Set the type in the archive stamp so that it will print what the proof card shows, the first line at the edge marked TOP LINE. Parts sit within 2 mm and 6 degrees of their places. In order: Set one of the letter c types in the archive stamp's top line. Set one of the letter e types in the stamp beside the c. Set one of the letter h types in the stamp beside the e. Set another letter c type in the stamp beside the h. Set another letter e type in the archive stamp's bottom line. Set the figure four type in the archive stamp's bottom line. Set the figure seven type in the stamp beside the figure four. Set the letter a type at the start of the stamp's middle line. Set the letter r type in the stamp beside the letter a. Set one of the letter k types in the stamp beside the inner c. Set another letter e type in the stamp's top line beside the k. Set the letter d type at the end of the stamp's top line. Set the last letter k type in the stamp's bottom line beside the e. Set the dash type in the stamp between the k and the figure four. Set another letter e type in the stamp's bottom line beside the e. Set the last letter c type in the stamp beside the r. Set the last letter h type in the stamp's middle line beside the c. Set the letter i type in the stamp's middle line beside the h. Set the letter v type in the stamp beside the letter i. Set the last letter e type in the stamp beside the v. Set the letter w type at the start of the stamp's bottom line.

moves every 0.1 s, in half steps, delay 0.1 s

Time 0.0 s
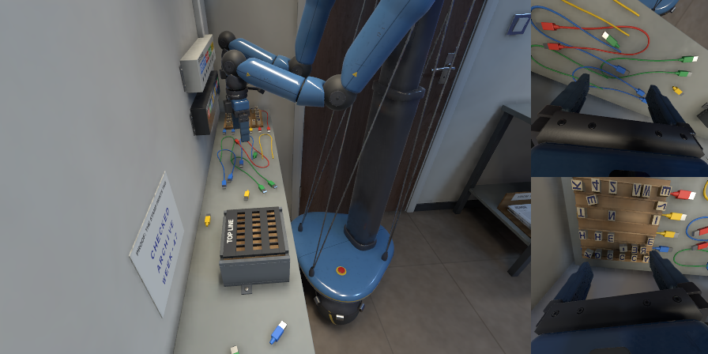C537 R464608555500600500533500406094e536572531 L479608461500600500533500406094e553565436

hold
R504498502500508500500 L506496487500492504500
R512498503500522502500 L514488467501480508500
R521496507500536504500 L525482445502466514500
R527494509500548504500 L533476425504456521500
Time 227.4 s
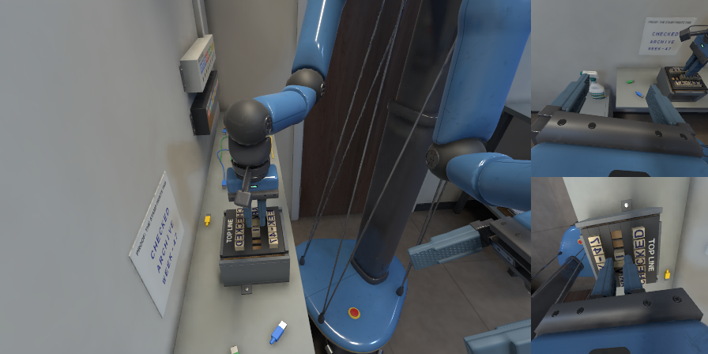C537 R493605350500600501400500494017e527557424 L542566286409542496503516599094e594574362

R499504475
hold
hold
hold
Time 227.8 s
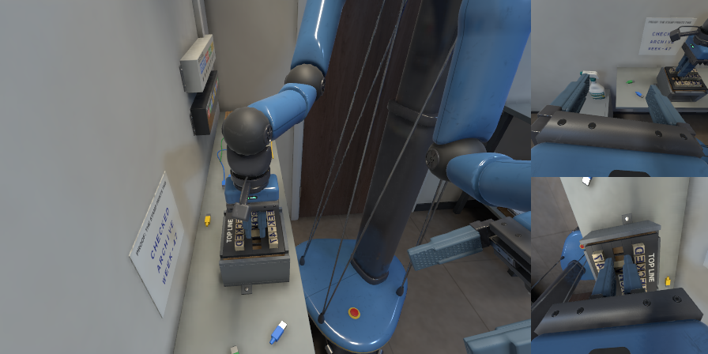C537 R493606346500600500400500495017e526553419 L542566286409542496503516599094e594574362

R500512500
R500524500
R500524502
R500516502
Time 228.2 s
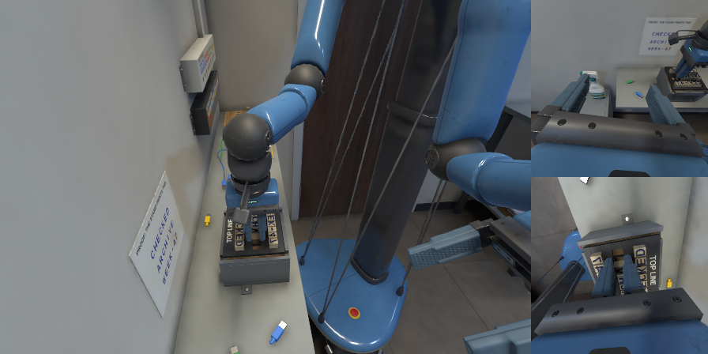C537 R493609346500600500400500495017e526553419 L542566286409542496503516599094e594574362

R500512502
R500510500
R500508500
hold
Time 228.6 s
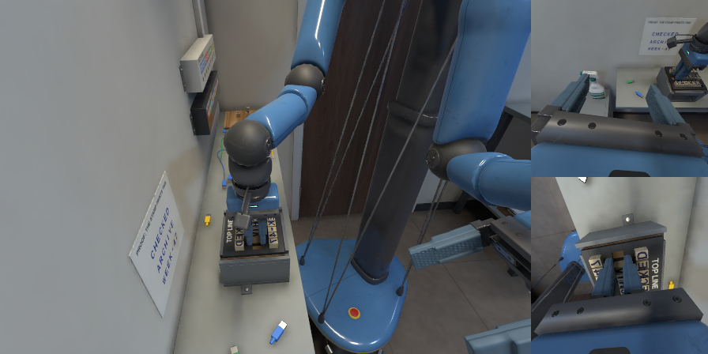C537 R493612346500600500400500495017e526553419 L542566286409542496503516599094e594574362

hold
hold
R500502502
R498504502500500500510
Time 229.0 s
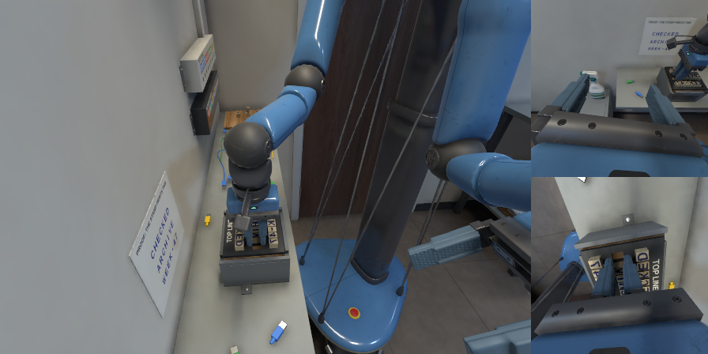C537 R493612346500600500400500495017e526553419 L542566286409542496503516599094e594574362

R498504502500500500508
hold
hold
hold
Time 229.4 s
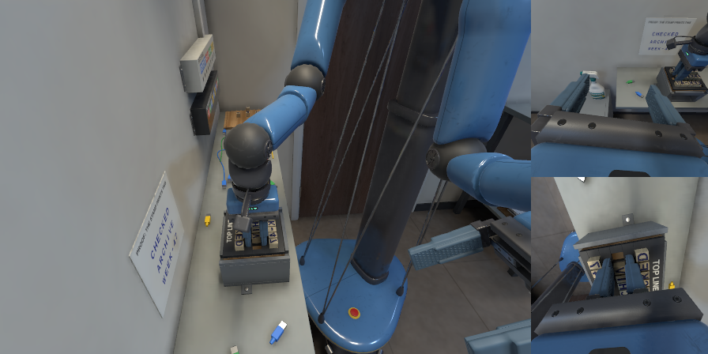C537 R493613346500600500400500495025e526553419 L542566286409542496503516599094e594574362

hold
R502496498
R502478500
R500462508500500500505
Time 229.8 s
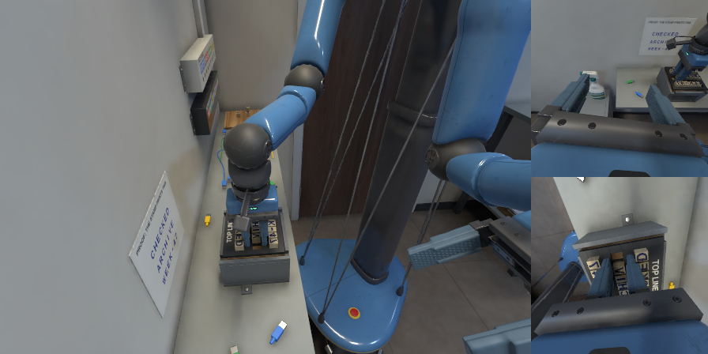C537 R493612346500600500400500495025e526553419 L542566286409542496503516599094e594574362

R496466540
R490478576
R488492600
R488498608
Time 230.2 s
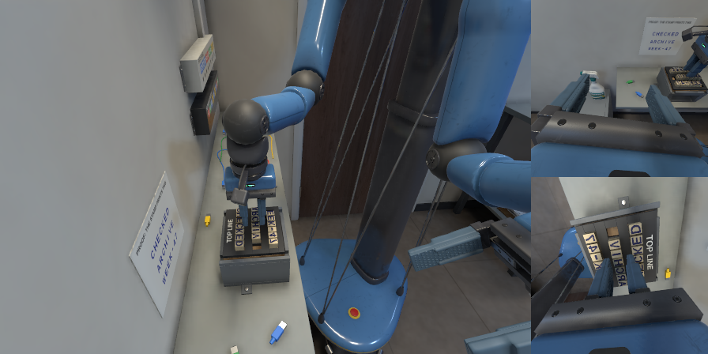C537 R492606357500600499400500495030e527558426 L542566286409542496503516599094e594574362

R487502610
R487504610502500500500
R487506610
R487508610
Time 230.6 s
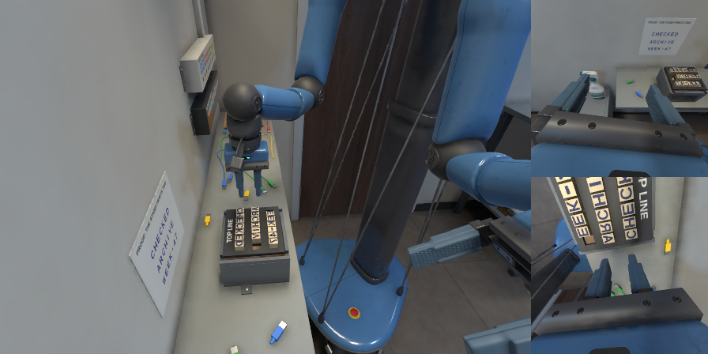C537 R489606381500600499400500495030e531568443 L542566286409542496503516599094e594574362

R485512609
R485512609
R485512611
R485510609
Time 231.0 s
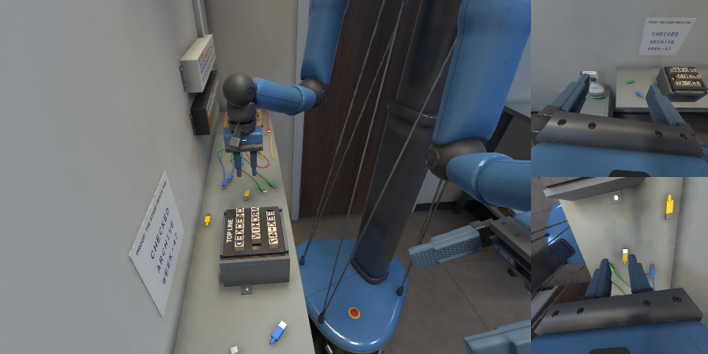C537 R486608405500600499400500495030e538573459 L542566286409542496503516599094e594574362

R484508607
R480508608
R476508607
R476508607
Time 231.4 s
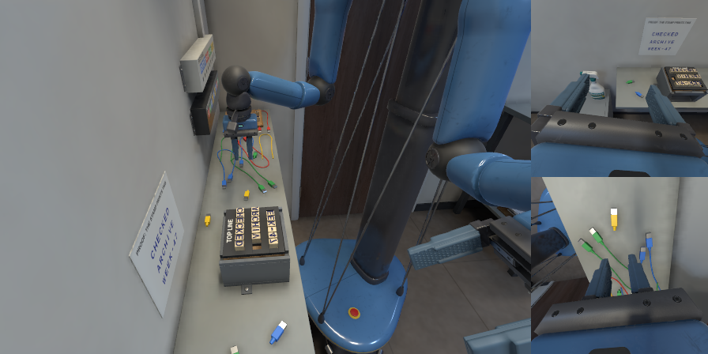C537 R482610429500600499400500495030e546574470 L542566286409542496503516599094e594574362

R480508608502498500500
R484508609
R490508608
R494508609
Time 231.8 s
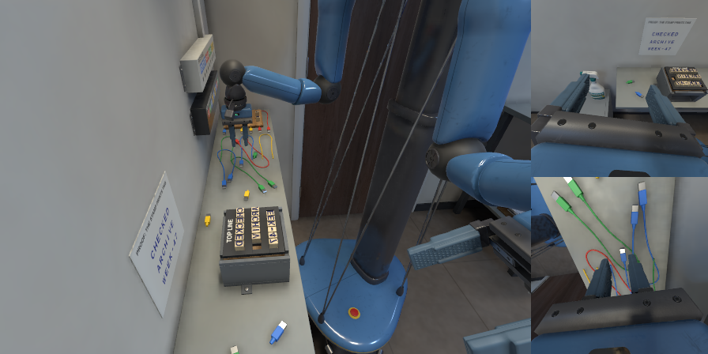C537 R478612453500600499400500494030e552574473 L542566286409542496503516599094e594574362

R493510611
R491510611
R494510609
R494510609
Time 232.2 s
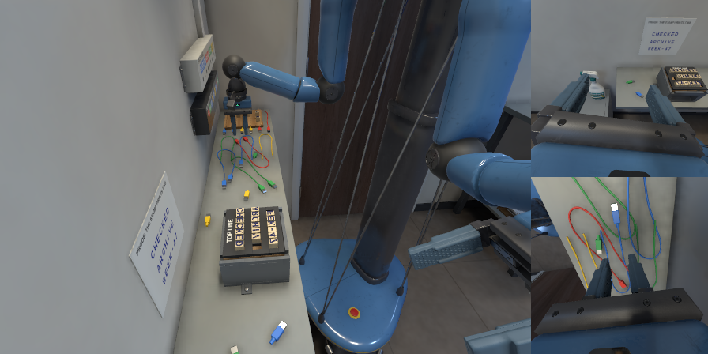C537 R477614477500600499400500494030e554574472 L542566286409542496503516599094e594574362

R491510611
R491508611
R493508611
R493510613
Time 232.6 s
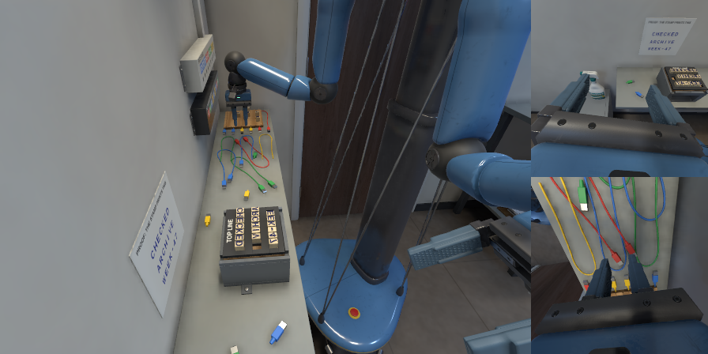C537 R475616501500600499400500494030e549574472 L542566286409542496503516599094e594574362

R493510613
R491508611
R491508611
R493508611
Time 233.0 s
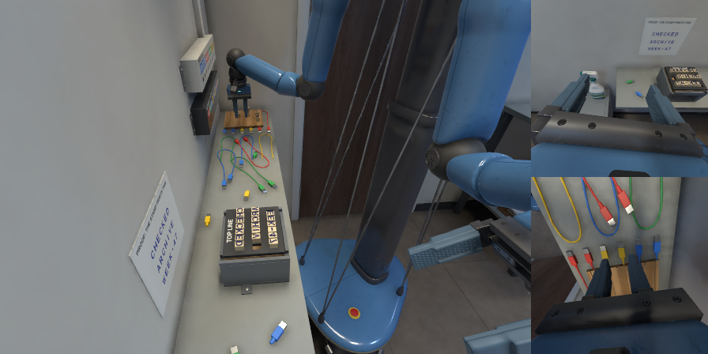C537 R474618525500600499400500494030e539574479 L542566286409542496503516599094e594574362

R493508611
R489508610
R477510601
R468514585
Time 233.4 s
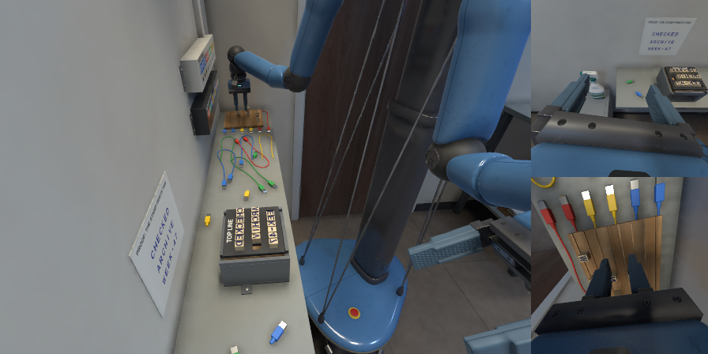C537 R472620549500600499400500494030e530570491 L542566286409542496503516599094e594574362

R473524554
R483534523
R491524506
hold
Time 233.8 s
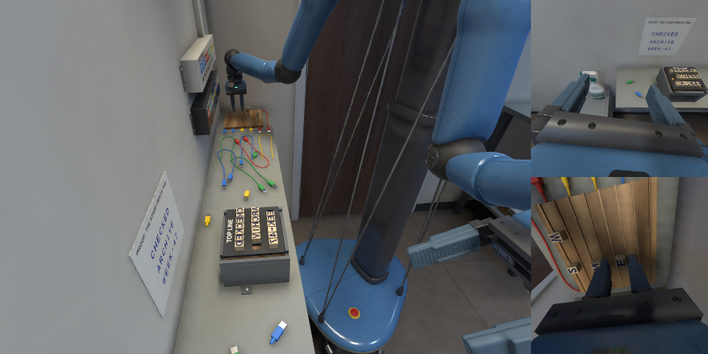C537 R468626559500600499400500494030e522565501 L542566286409542496503516599094e594574362

hold
hold
R500512500500498500500
R500524500
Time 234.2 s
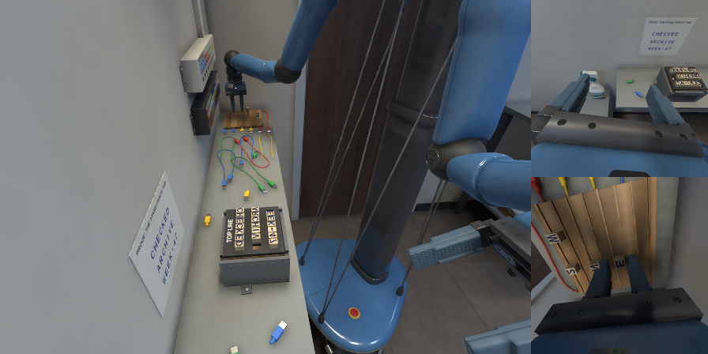C537 R467626559500600500400500494030e522565501 L542566286409542496503516599094e594574362

R500524500
R500516500500500500483
R500508500
R500506500
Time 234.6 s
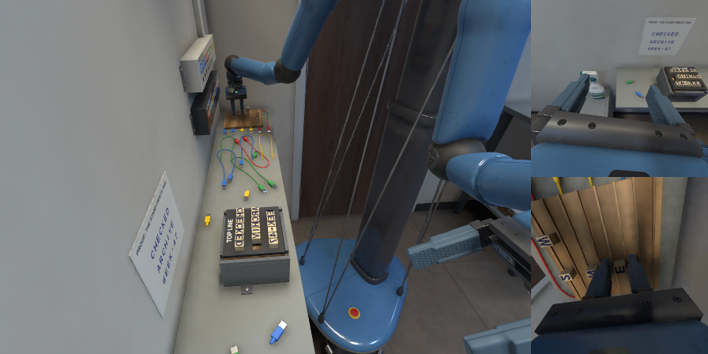C537 R467631559500600500400500493030e522565501 L542566286409542496503516599094e594574362

hold
hold
hold
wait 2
R500476500
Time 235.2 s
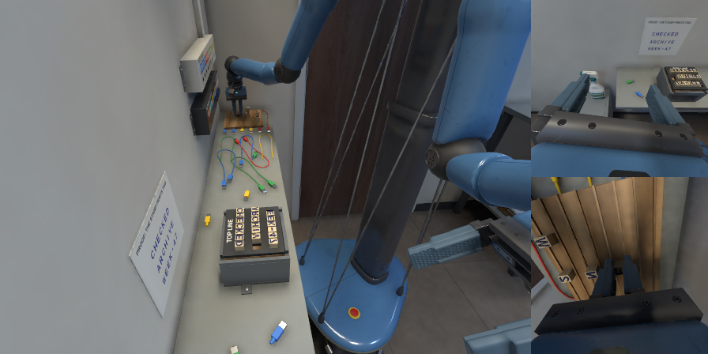C537 R467632559500600500400500493017e522565501 L542566286409542496503516599094e594574362

R503454496
R518444483
R530446461
R528462432
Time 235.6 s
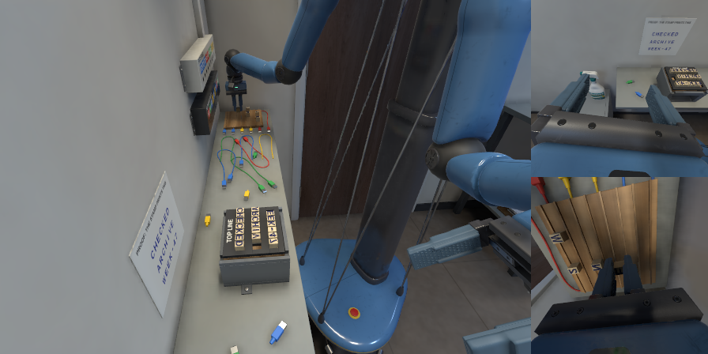C537 R469624558500600500400500493017e524566499 L542566286409542496503516599094e594574362

R519482406
R512492394
R506492393
R505492395
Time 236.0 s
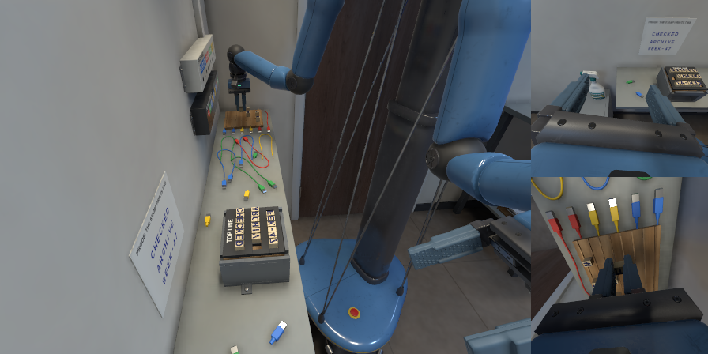C537 R473618539500600501400500493017e533572487 L542566286409542496503516599094e594574362

R506492393
R506492393
R505492395
R506492393
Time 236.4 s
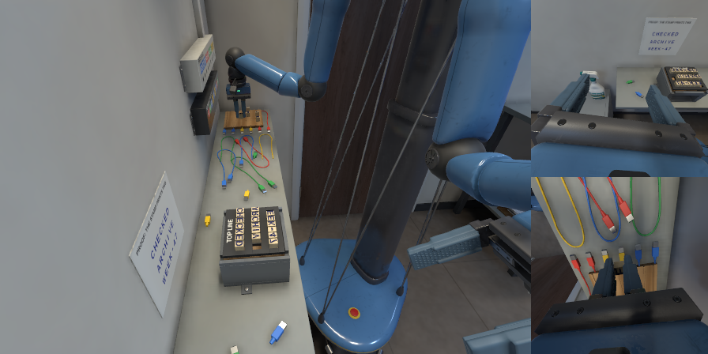C537 R474616516500600501400500493017e542574476 L542566286409542496503516599094e594574362

R506492393
R505492395
R505492395
R506492393498502500500
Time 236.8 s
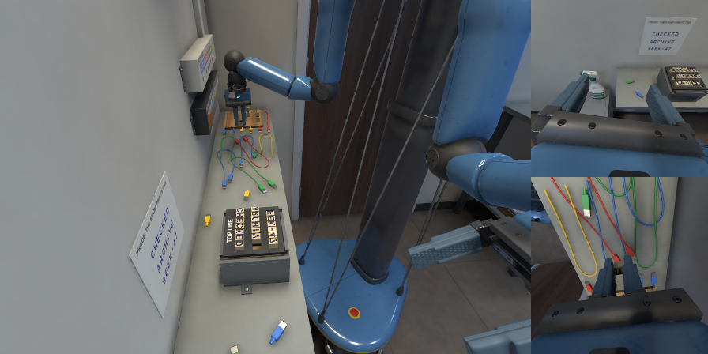C537 R476614492500600501400500493017e551574472 L542566286409542496503516599094e594574362

R506492393
R504492393
R504492393
R504492393
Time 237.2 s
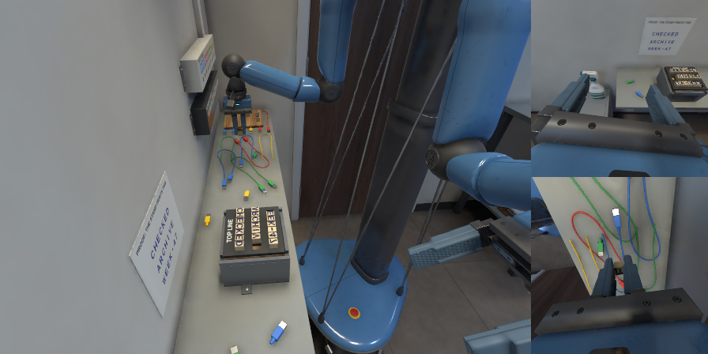C537 R477612469500600501400500494017e554574472 L542566286409542496503516599094e594574362

R506494393
R510496394
R514496395
R518496393
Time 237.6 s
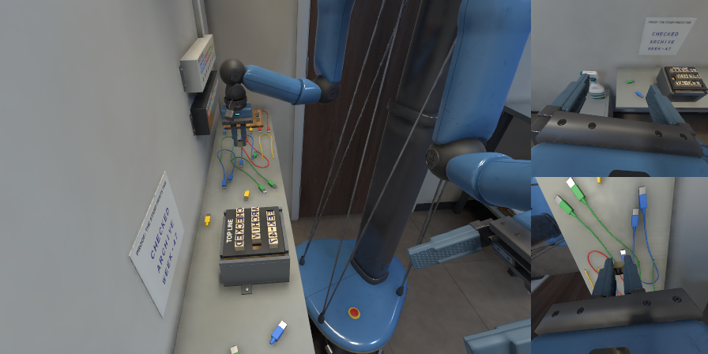C537 R479610445500600501400500494017e550574472 L542566286409542496503516599094e594574362

R520498394
R520498394498502502500
R518496393
R516492393
